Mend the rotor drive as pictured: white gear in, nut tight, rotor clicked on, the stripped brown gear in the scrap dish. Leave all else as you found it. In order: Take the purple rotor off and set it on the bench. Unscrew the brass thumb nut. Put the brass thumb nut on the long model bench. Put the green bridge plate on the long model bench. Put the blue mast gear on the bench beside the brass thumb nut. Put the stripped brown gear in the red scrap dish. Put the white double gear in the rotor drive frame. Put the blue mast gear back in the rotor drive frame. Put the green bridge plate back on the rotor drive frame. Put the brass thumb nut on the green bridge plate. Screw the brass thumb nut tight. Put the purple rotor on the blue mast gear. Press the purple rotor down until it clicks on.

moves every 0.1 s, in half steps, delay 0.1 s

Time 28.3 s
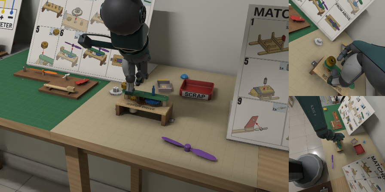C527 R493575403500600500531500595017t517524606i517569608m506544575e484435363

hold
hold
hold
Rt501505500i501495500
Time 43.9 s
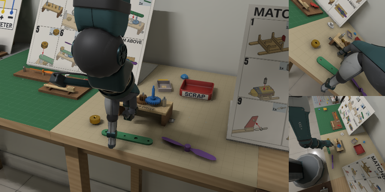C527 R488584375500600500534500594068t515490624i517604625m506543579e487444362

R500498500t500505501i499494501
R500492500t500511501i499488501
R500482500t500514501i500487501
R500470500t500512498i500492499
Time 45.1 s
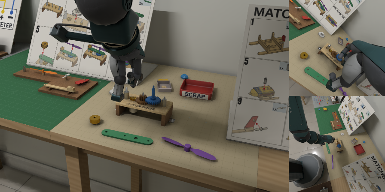C527 R491565380500600500535500594032t516515609i516580611m506544574e488425361

R551500562t500504500i501495499m500500497
R546498558500504500500t500506499i501494498m500500497
R538500547m500500497
R528514532502502500500t500497499i500503499m500500503
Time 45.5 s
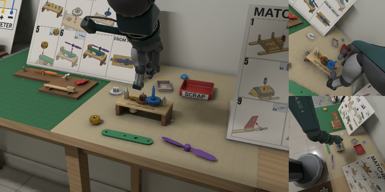C527 R501565392500600499539501592025t516519608i516574609m506544572e491424360

R518530521500502500500
R509550511
R504560502
R502554498
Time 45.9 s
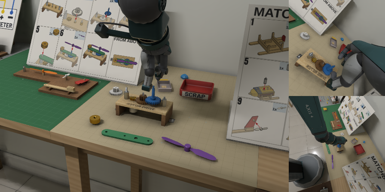C527 R505571397500600499540501592028t516517607i516577608m506544574e492430360

R500538500
R500524500
R500518498
R500512500
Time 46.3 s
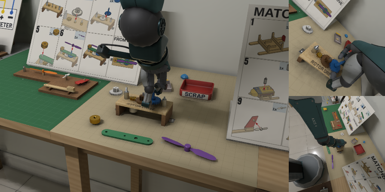C527 R505580397500600499540501592029t516516607i516577608m506544574e492439360

R500506500
R500502500
hold
Rt501505500i500495500
hold
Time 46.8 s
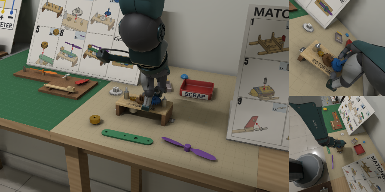C527 R505581397500600499540501592029t516516607i516577608m506544574e492441360

Rt501506500i501495500
Rt500503499i500495500
Rt499498500i500499500
Rt500499499i500498499m500500499
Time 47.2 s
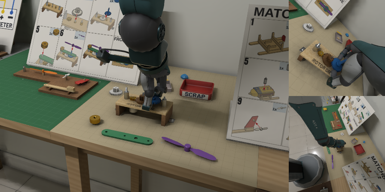C527 R505581397500600499540501592021t517521607i517572608m506544574e492441360

Rt500503499i501496498m500500497
Rt501506498i501494497
Rt500503499i500497499m500500497
Rt501504499i501495499m500500497
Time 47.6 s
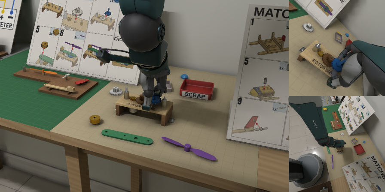C527 R505581397500600499540501592021t516521606i517570607m506544572e492441360

Rm500500497
Rm500500497
Rt500504499m500500497
R500498500i501494498m500500497
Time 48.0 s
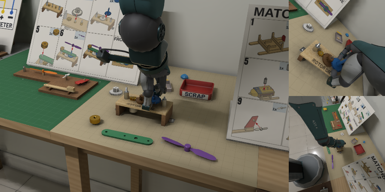C527 R505581397500600499540501592020t517522606i517570607m506544569e492441360

R500494500m500500497
R500486500m500500497
R500478500
R500470500t500504499m500501498
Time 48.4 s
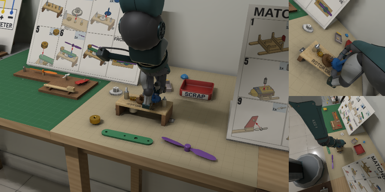C527 R505580397500600499540500592020t517522606i517570607m506544565e492440360

R500466500
R492472499500498500500i501493498
R478484498500496500500
R456496499500490500500t500505498
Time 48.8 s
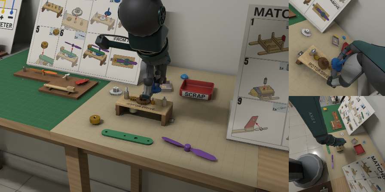C527 R504574397500600499540500592020t517522607i517570607m506545563e492434360

R432500495500486500500
R414500495500482500500
R400500494500478500500
R394500496500476500500
